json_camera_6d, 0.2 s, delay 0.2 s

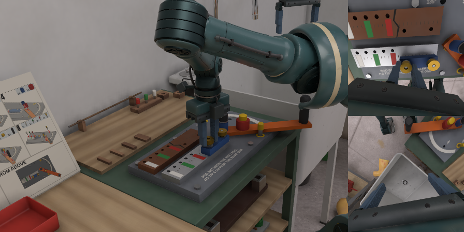R 390 -282 1306, 5 90 42, -97 15 -21, 110. L 93 62 1096, 6 90 43, 81 -29 51, 27. Base. Camera 581, -5 -90 -42
{"right": {"position": [0.390, -0.282, 1.306], "rotation": [0.258, 0.399, -0.880, -0.965, 0.149, -0.215], "gripper": 0.110}, "left": {"position": [0.093, 0.062, 1.096], "rotation": [-0.582, -0.317, 0.749, 0.812, -0.289, 0.508], "gripper": 0.027}, "base": [0.000, 0.000, 0.000]}

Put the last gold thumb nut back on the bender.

{"right": {"position": [0.390, -0.282, 1.306], "rotation": [0.258, 0.399, -0.880, -0.965, 0.150, -0.215], "gripper": 0.110}, "left": {"position": [0.092, 0.063, 1.096], "rotation": [-0.205, -0.409, 0.889, 0.977, -0.137, 0.162], "gripper": 0.042}, "base": [0.000, 0.000, 0.000]}
